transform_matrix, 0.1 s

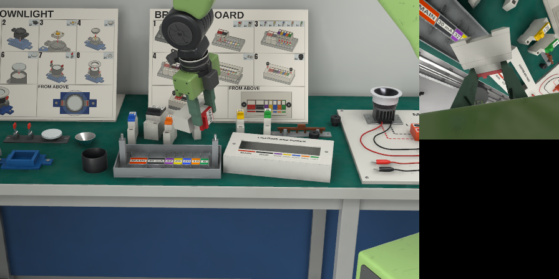R 860 117 116, 13 -22 -97, 46 -85 26, 44. Base. Camera -427 755 744, 81 -41 -43, -45 -89 0
matrix: 0.876 0.464 0.133 0.860 0.483 -0.848 -0.219 0.117 0.011 0.256 -0.967 0.116; gripper: 0.044
base: 0.000 0.000 0.000

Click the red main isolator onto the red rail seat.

matrix: 0.751 0.645 0.140 0.857 0.648 -0.680 -0.344 0.098 -0.127 0.349 -0.929 0.131; gripper: 0.032
